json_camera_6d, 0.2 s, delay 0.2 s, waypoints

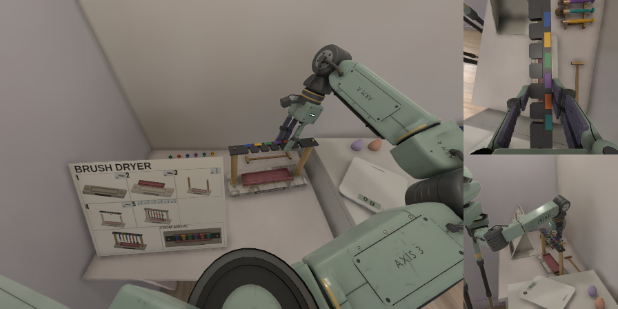R 186 -43 535, -28 78 57, -15 -62 77, 39. Base. Camera 564, 0 -71 -71
{"arm": {"position": [0.186, -0.043, 0.535], "rotation": [-0.948, -0.130, -0.289, -0.151, -0.618, 0.772], "gripper": 0.039}, "base": [0.000, 0.000, 0.000]}

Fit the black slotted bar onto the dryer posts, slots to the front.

{"arm": {"position": [0.186, -0.041, 0.536], "rotation": [-0.953, -0.132, -0.274, -0.138, -0.617, 0.775], "gripper": 0.026}, "base": [0.000, 0.001, -0.001]}
